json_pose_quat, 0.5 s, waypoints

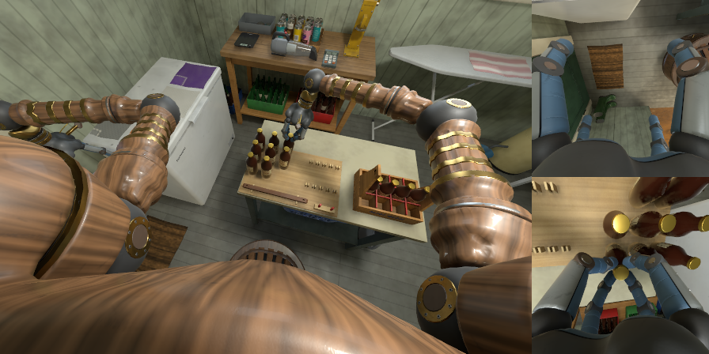R 713 4 174, -16 18 -97, 76 65 -1, 20, tips 0 -20 178, 20 0 178, 0 20 179, -21 -1 178. L 334 811 235, -1 0 -100, 61 -80 0, 195, tips 0 110 179, 110 0 179, 0 -110 179, -110 0 179. Base. Camera 102 15 879, 45 9 -89, 19 -98 0
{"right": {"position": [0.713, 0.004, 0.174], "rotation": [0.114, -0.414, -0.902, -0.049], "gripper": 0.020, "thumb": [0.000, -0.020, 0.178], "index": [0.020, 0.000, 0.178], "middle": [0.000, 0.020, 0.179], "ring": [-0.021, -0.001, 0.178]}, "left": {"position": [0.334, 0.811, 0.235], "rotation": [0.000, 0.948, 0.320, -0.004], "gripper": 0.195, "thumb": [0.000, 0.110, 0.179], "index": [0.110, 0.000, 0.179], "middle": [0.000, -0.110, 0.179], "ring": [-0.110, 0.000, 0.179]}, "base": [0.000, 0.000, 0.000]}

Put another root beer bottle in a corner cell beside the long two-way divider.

{"right": {"position": [0.702, -0.081, 0.228], "rotation": [0.105, -0.335, -0.935, -0.040], "gripper": 0.004, "thumb": [0.000, 0.003, 0.163], "index": [-0.015, 0.000, 0.154], "middle": [0.001, -0.016, 0.154], "ring": [0.013, 0.000, 0.154]}, "left": {"position": [0.334, 0.811, 0.236], "rotation": [0.000, 0.948, 0.320, -0.003]}}
